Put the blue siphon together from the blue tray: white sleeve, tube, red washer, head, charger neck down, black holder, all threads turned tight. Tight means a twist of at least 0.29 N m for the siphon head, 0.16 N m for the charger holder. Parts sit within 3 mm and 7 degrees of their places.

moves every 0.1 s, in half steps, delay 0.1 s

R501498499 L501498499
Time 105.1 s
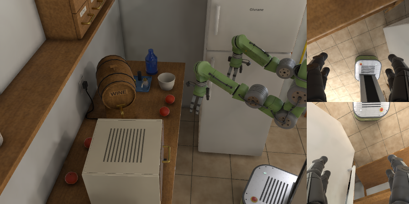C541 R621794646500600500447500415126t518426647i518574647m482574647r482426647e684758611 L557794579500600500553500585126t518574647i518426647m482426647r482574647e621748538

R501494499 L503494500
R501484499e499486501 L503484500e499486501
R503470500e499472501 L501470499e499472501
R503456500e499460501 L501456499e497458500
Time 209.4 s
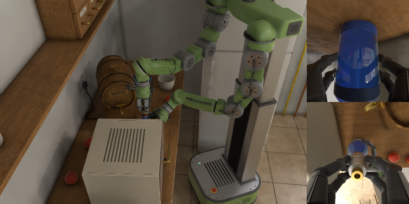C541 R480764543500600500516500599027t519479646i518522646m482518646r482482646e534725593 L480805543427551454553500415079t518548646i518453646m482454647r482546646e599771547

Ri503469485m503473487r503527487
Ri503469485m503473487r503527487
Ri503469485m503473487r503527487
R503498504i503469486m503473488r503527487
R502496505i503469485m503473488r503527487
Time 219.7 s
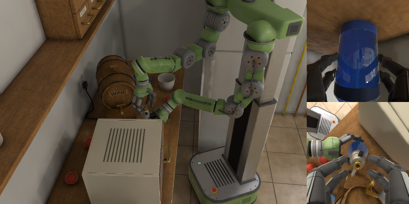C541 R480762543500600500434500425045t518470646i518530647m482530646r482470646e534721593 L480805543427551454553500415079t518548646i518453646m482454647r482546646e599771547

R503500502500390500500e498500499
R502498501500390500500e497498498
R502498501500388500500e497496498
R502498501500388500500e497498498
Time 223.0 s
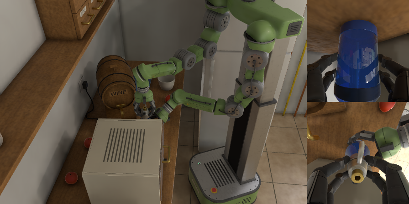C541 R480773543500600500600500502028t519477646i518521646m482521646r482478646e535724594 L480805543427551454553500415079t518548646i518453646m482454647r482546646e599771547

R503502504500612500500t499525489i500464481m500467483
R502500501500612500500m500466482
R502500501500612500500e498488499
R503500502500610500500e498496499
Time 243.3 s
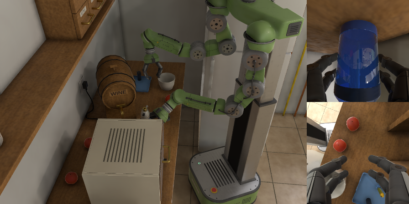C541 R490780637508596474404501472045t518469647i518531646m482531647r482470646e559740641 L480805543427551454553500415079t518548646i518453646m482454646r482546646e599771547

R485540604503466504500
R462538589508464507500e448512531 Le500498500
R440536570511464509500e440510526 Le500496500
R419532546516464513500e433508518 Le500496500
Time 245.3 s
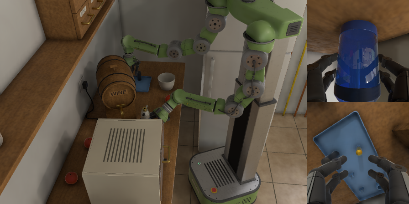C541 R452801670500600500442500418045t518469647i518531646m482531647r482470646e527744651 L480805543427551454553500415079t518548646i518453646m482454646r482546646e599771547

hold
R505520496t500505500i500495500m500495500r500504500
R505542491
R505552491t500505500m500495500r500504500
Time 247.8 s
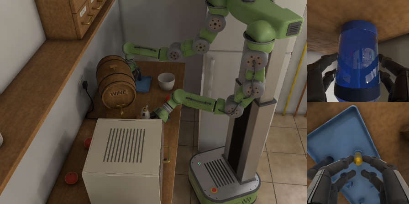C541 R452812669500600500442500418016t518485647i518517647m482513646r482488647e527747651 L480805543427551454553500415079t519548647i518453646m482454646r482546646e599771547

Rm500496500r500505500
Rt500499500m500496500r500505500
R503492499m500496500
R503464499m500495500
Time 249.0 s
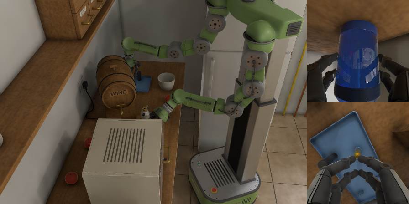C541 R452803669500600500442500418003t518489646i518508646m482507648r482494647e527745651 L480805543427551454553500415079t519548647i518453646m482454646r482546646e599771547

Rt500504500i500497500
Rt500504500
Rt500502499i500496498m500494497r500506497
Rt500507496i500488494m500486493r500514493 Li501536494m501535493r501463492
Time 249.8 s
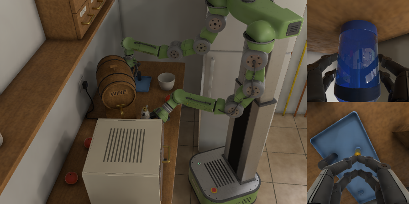C541 R452803669500600500442500418000t518492647i518505647m482506647r482494647e527745651 L480805543427551454553500415079t519548647i518453646m482454646r482546646e599771547

R503498499500502500500t500486500i500517500m500516499r500484499 Li501536494m501535493r501463492
R504498497500498500500
R504498497500500500500 Li501536494m501535493r501464492
hold
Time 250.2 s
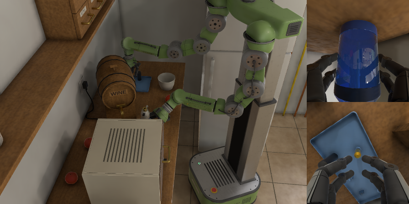C541 R452803669501600500441500419023t518480647i518519646m482519646r482481646e527745651 L480805543427551454553500415079t519548647i518453646m482454646r482546646e599771547

R503498499500500500500
R503502499500498500500 Li501536494m501535493r501463492
R503516499
R503532499500498500500 Li501536494m501535493r501464492
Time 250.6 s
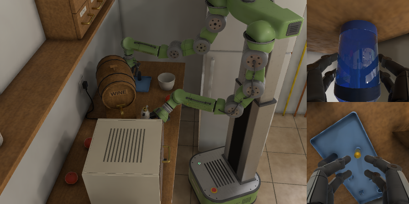C541 R452804669501600500441500419028t518478647i518522646m482522646r482478646e527745651 L480805543427551454553500415079t519548647i518453646m482454646r482546646e599771547

R503540499
R503536499
R504520497501500503500 Li501536494m501535493r501463492
Li501536494m501535493r501463492
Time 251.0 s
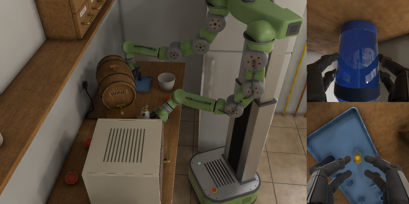C541 R452811669501600500442500418028t518478647i518522646m482522646r482478646e526746651 L480805543427551454553500415079t519548647i518453646m482454646r482546646e599771547

R504498497 Li501536494m501535493r501464492
hold
Rt500503500i500497500m500498500r500502500 Li501536494m501535493r501464492
Rt500505500i500496500m500496500r500504500 Li501536494m501535493r501463492
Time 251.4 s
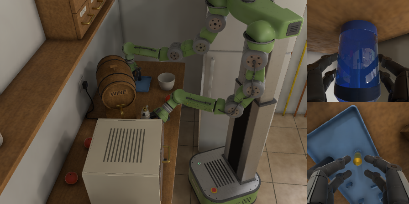C541 R452812669500600500442500418028t518478647i518522646m482522646r482478646e527747651 L480805543427551454553500415079t519548647i518453646m482454646r482546646e599771547

Rt500505500i500496500 Li501536494m501535493r501463491
Rt500505500i500496500m500496500r500504500 Li501536494m501535493r501464492
Rt500505500i500496500m500496500r500504500
Rt500505500i500496500
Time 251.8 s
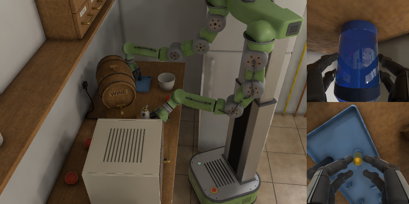C541 R452812669500600500442500418018t518484647i518518646m482518646r482481646e527747651 L480805543427551454553500415079t519548647i518453646m482454646r482546646e599771547

Rt500499500i500501500m500496501r500504501 Li501536494m501535493r501463491
Rt500499500m500496501r500504501 Li501536494m501535493r501463491
Rm500496500r500504500 Li501536494m501535493r501464492
Ri500499500m500494500r500506500 Li501536494m501535493r501464492
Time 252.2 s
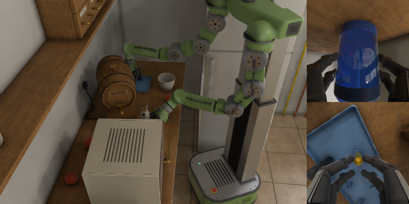C541 R452812669500600500442500418017t518485647i518518647m482514647r482486647e527747651 L480805543427551454553500415079t519548647i518453646m482454646r482546646e599771547

Rm500494500r500506500 Li501536494m501535493r501464492
Ri500499500m500495500r500505500 Li501536494m501535493r501464492
Rt500501500 Li501536494m501535493r501464492
Rt500508497i500489496m500490495r500510495 Li501536494m501535493r501464492
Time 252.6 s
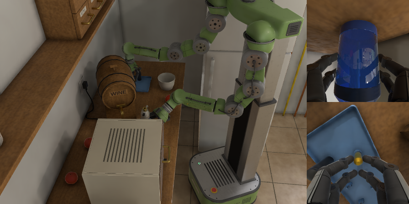C541 R452812669500600500442500418017t518485647i518517647m482508647r482492647e527747651 L480805543427551454553500415079t519548647i518453646m482454646r482546646e599771547

Rt500515494i500480492m500482490r500518490 Li501536494m501535493r501464492
Rt500518491i500475488m500477486r500523486 Li501536494m501535493r501464492
Rt500517492i500476489m500478487r500522487 Li501536494m501535493r501464492
Li501536494m501535493r501464492
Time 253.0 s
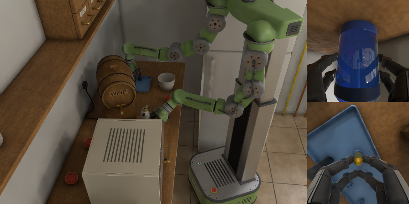C541 R452812669500600500442500418012t518487646i518515646m482505645r482495645e527747651 L480805543427551454553500415079t519548647i518453646m482454646r482546646e599771547

Li501536494m501535493r501464492
Li501536494m501535493r501464492
Li501536494m501535493r501464492
R503494499 Li501536494m501535493r501464492
R503484499 Li501536494m501535493r501464492
R503472499 Li501536494m501535493r501464492
R503454499 Li501536494m501535493r501464492
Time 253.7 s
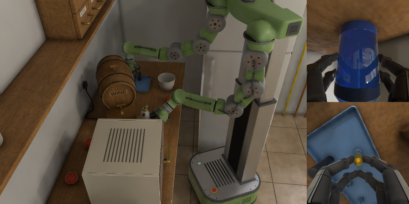C541 R452810669500600500442500418012t518487646i518515646m482505645r482495645e527747651 L480805543427551454553500415079t519548647i518453646m482454646r482546646e599771547

R503446499 Li501536494m501535493r501464492
R504462497 Li501536494m501535493r501464492
Li501536494m501535493r501464491
Li501536494m501535493r501463491
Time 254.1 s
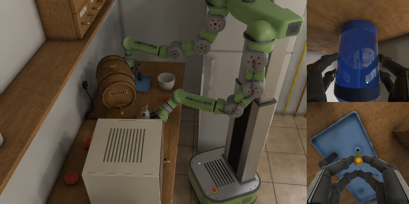C541 R452803669500600500442500418012t518487646i518515646m482505645r482495645e527745651 L480805543427551454553500415079t519548647i518453646m482454646r482546646e599771547

Li501536494m501535493r501464492
R507494499500498500500 Li501536494m501535493r501464492
R531476494500486504500 Li501536494m501535493r501464492
R556456490498474508500 Li501536494m501535493r501464492
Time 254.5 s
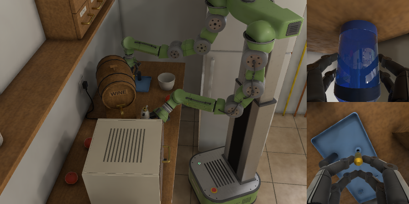C541 R453802669500600500443500418012t518487646i518515646m482505645r482495645e527745651 L479805543427551454553500415079t519548647i518453646m482454646r482546646e599771547

R574446486497466510500 Li501536494m501535493r501464492
R577442486499464511500 Li501536494m501535493r501464492
R573444484500464509500 Li501536494m501535493r501464492
R568444476498462508500 Li501536494m501535493r501464492
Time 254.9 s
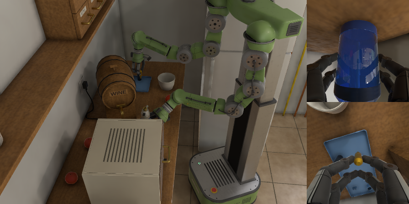C541 R467791667492600498465495407012t518487646i518515646m482505645r482495645e541749648 L480805543427551454553500415079t519548647i518453646m482454646r482546646e599771547

R557446463499462506500 Li501536494m501535493r501464492
R545446447501462507500 Li501536494m501535493r501464492
R532448426502462505500e537474475 Li501536494m501535493r501464492e500502500
R522450411502462505500e529466473 Li501536494m501535493r501464492e500504500
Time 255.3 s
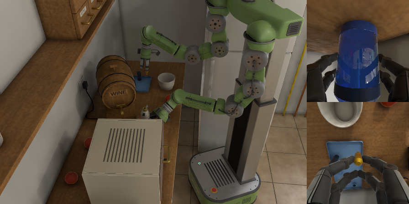C541 R477780658486599496491494401012t518487646i518515646m482505645r482495645e553749645 L480805543427551454553500415079t519548647i518453646m482454646r482546646e599771547

R514452400502462505500 Li501536494m501535493r501464492
R509452397502460505500 Li501536494m501535493r501464492
R508454395503460504500 Li501536494m501535493r501464492
R507454394503462504500 Li501536494m501535493r501464492
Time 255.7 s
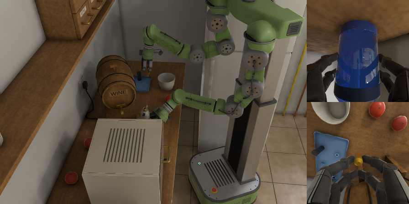C541 R479770638484598494519497402012t518487646i518515646m482505645r482495645e558744639 L480805543427551454553500415079t519548647i518453646m482454646r482546646e599771547

R507452394502462505500 Li501536494m501535493r501464492
R507452396502462505500 Li501536494m501535493r501464492
R507452396502462505500 Li501536494m501535493r501464492
R507452396503462506500 Li502536494m501535493r501464492
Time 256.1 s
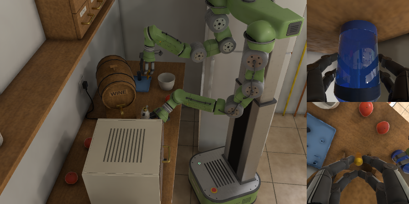C541 R480761616483598492545500410012t518487646i518515646m482505645r482495645e557738634 L480805543427551454553500415079t519548647i518453646m482454646r482546646e598771547

R507452396503462506500 Li502536494m501535493r501464492
R507454396502462505500 Li502536494m501535493r501464492
R506454395502462505500e471476458 Li502536494m502535493r501464492
R505458397503462504500 Li502536494m502535493r501464492
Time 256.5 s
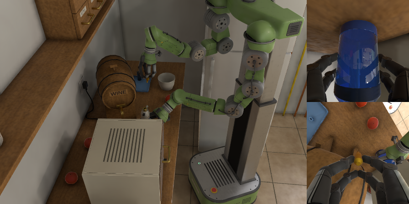C541 R481751595481598489567505426012t518487646i518515646m482505645r482495645e554732627 L480805543427551454553500415079t519548647i518453646m482454646r482546646e599771547

R504468399503462502500 Li502536494m502535493r501464492
R503478401505464498500 Li502536494m502535493r501464492
R501490404507464495500 Li502536494m502535493r502464492
R497500407508464493500e466462447 Li502536494m502535493r502464492e499500502
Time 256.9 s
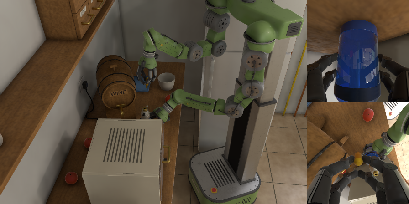C541 R481746573484598489584507447012t518487646i518515646m482505645r482495645e547726617 L480805543427551454553500415079t519548647i518453646m482454646r482546646e599771547

R496508408508464490500e466458447 Li502536494m502535493r502464492e500502500
R495512410508464490500e465454444 Li502536494m502535493r502464492e499502502
R494514412508466490500e462460437 Li502536494m502535493r502464492
R493514414509466491500e459466434 Li502536494m502535493r502464492
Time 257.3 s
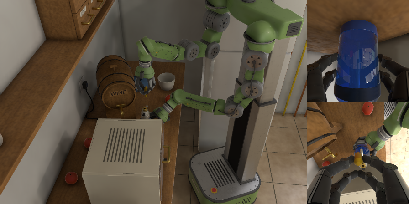C541 R480747554494600493596504471012t518487646i518515646m482505645r482495645e540717605 L480805543427551454553500415079t519548647i518453646m482454646r482546646e599772547

R494514421508468493500e463472436 Li502536494m502535493r502464492
R498512435506474494500 Li502536494m502535493r502464492
R500506463502486497500 Li502536494m502535493r502464491
Li502536494m502535493r502464491
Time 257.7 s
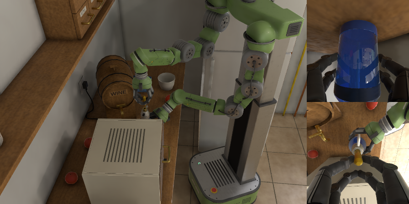C541 R479750539501600499600499491012t518487646i518515646m482505645r482495645e533709592 L480805543427551454553500415079t519548647i518453646m482454646r482546646e599772547

Li502536494m502535493r502464491
Li502536494m502535493r502464492
Li502536494m502535493r502464492
Li502536494m502535493r502464492
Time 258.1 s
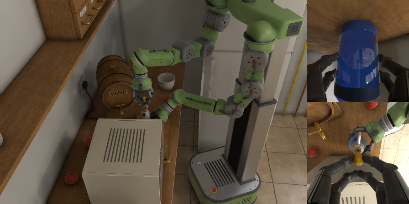C541 R479750538501600498600499492012t518487646i518515646m482505645r482495645e533709591 L480805543427551454553500415079t519548647i518453646m482454646r482546646e599772547

R501502503 Li502536494m502535493r502464492
R500502504 Li502536494m502535493r502464492
Li502536494m502535493r502464492
Li502536494m502535493r502464492
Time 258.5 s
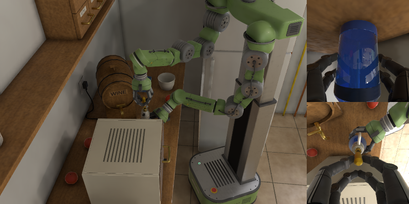C541 R479751539501600498600499492012t518487646i518515646m482505645r482495645e532709591 L480805543427551454553500415079t519548647i518453646m482454646r482546646e599772547

Li502536494m502535493r502464492
Li502536494m502535493r502464492
R503502504 Li502536494m502535493r502464492
R505512503 Li502536494m502535493r502464492
R505516503 Li502536494m502535493r502464492
R503512502 Li502536494m502535493r502464492
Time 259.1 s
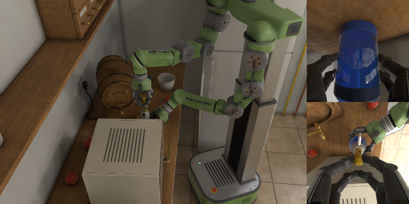C541 R479752539501600498600499492012t518487646i518515646m482505645r482495645e533710591 L480805543427551454553500415079t519548647i518453646m482454646r482546646e599772547

R503506502 Li502536494m502535493r502464492
R503508502 Li502536494m502535493r502464492
R503508502 Li502536494m502535493r502464492
Li502536494m502535493r502464492
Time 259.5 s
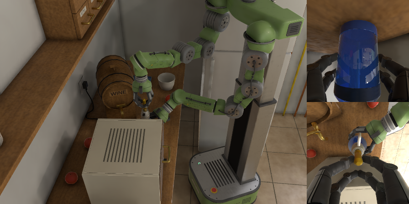C541 R479754539501600498600499491012t518487646i518515646m482505645r482495645e533712591 L480805543427551454553500415079t519548647i518453646m482454646r482546646e599772547

R502500501 Li502536494m502535493r502464492
Li502536494m502535493r502464492
Li502536494m502535493r502464492
Li502536494m502535493r502464492
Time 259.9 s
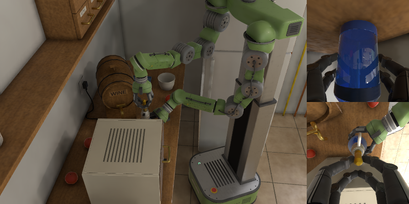C541 R479755539501600498600499492012t518487646i518515646m482505645r482495645e533713591 L480805543427551454553500415079t519548647i518453646m482454646r482546646e599772547

Li502536494m502535493r502464492
R505496503 Li502536494m502535493r502464492
Li502536494m502535493r502464492
Li502536494m502535493r502464492
Lt499475497i502536494m502535493r502464492
Li502536494m502535493r502464492
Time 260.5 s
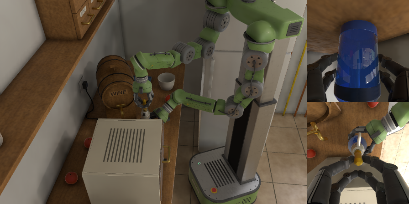C541 R479755539501600498600499492012t518487646i518515646m482505645r482495645e533713591 L480805543427551454553500415079t519548647i518453646m482454646r482546646e599772547

Li502536494m502535493r502464492
R502504501 Li502536494m502535494r502464492
R503510502 Li502536494m502535494r502464492
R503508502 Li502536494m502535493r502464492
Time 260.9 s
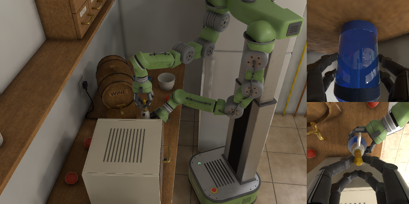C541 R479755539501600498600499492012t518487646i518515646m482505645r482495645e533713591 L480805543427551454553500415079t518548647i518453646m482454646r482546646e599772547

R503502502 Li502536494m502535493r502464492
Li502536494m502535493r502464492
Li502536494m502535493r502464492
Li502536494m502535493r501464492
Li501536494m501535493r501464492
R502500501500498500500t500510496i500485494m500487493r500513493 Lt500475497i501536494m501535493r501464492
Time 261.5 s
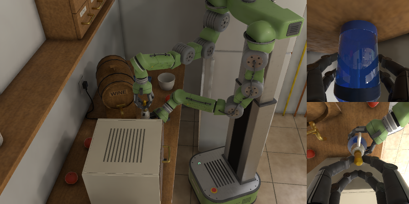C541 R479756539501600498600499492012t518487646i518515646m482505645r482495645e533714591 L480805543427551454553500415079t518548647i518453646m482454646r482546646e599772547

R502500501500496500500t500502499i500497499m500498499r500502499 Li501536494m501535493r501464492
Rt500499500i500501500m500501500r500499500 Li501536494m501535493r501464492
R503500504500500500500t500499500i500501500m500501500r500499500 Li501536494m501535493r501464492
R503500504500502500500t500498500i500502500m500501500r500499500 Li501536494m501535493r501464492
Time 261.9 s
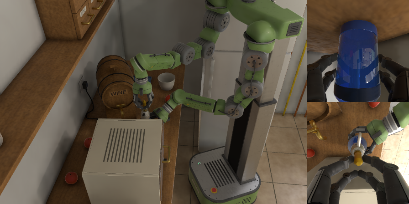C541 R479757539501600498600499493015t518486646i518517646m482507646r482493646e533714591 L480805543427551454553500415079t518548647i518453646m482454646r482546646e599772547

R503500502500500500500t500498500i500502500m500502500r500498500 Li501536494m501535493r501464492
R503498502t500492500i500507500m500511500r500489500 Li501536494m501535493r501464492
Rt500492500i500508500m500514500r500486500 Li501536494m501535493r501464492
R503484506499504502500t500495500i500505500m500512501r500488501 Li501536494m501535493r501464492
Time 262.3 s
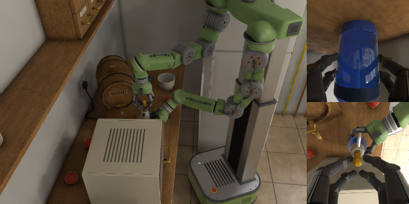C541 R479757539501600499600499493025t518480646i518521646m482513646r482487646e533714591 L480805543427551454553500415079t518548647i518453646m482454646r482546646e599772547

R504450514498506503500i500501500m500507501 Li501536494m501535493r501464492
R508432534496508507500i500498500
R515446572492514514500m500502500
R520472603489520519500r500499500
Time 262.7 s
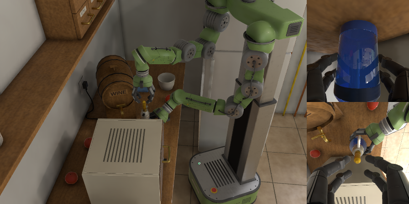C541 R480747543497600496599502488031t518477646i518524646m482522647r482478647e535710594 L480805543427551454553500415079t518548647i518453646m482454646r482546646e599772547

R523484618488522521500
R522490620489522519500e558558581 Le501500498
R519500618491522516500e547564572 Le500498500
R514510615494518510500e538562563 Le500496500
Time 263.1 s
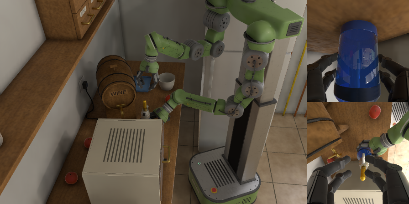C541 R484744566481598489595515473030t518477646i518523646m482523647r482477647e547721611 L480805543427551454553500415079t518548647i518453646m482454646r482546646e599772547

R506522613497514505500e531552556 Le500494500
R502534611500510500500e525544550 Le501496498
R499542609503508495500e520534546
R497546608504506493500e514528540 Le500502500
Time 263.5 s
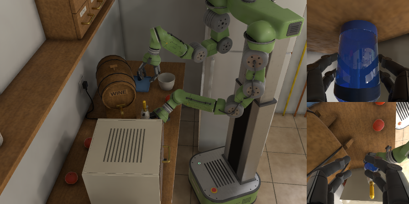C541 R484749589476596488591518463030t518477646i518523646m482523647r482477647e555732623 L480805543427551454553500415079t518548647i518453646m482454646r482546646e599771547

R495546607503506490500
R496548605503506490500
R496548605504506493500
R496546605504506493500
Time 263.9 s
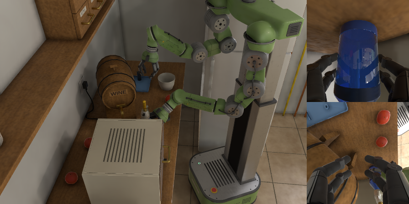C541 R483759612482598490591512460030t518477646i518523646m482523647r482477647e558737631 L480805543427551454553500415079t518548647i518453646m482454646r482546646e599771547

R496546605504506493500
R495544603504506493500e500514525
R493546604504506493500e495508522
R487548601504506493500e489504524
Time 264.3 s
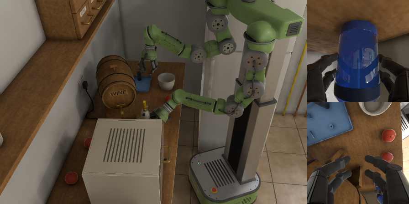C541 R482769634487599492590508456030t518477646i518523646m482523647r482477647e559742637 L480805543427551454553500415079t518548647i518453646m482454646r482546646e599771547

R481550599504506493500e480506523
R476550597505506496500e472504526
R471552594505506496500
R466554593506508494500
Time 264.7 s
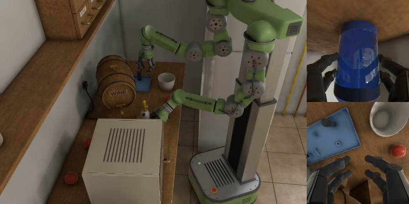C541 R477780654492600494588504453030t518477646i518523646m482523647r482477647e555742642 L480805543427551454553500415079t518548647i518453646m482454646r482546646e599771547

R464554592506508494500
R464554592506508497500
R465552591506506497500
R466550589506506497500
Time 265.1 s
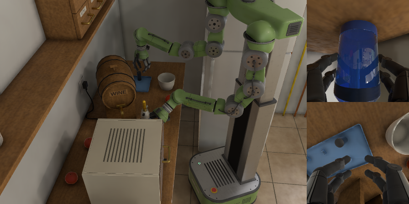C541 R470792674497600497586501448030t518477646i518523646m482523647r482477647e545745650 L480805543427551454553500415079t518548647i518453646m482454646r482546646e599771547

R470544579505506496500
R477534563505506496500
R487516532
hold
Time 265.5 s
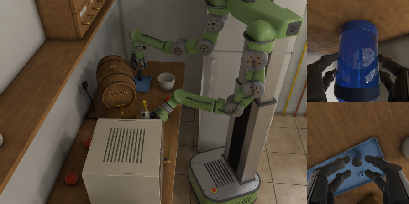C541 R464800689501600499584498445030t518477646i518523646m482523647r482477647e535744658 L480805544427551454553500415079t518548647i518453646m482454646r482546646e599771547

R502496497
hold
hold
hold
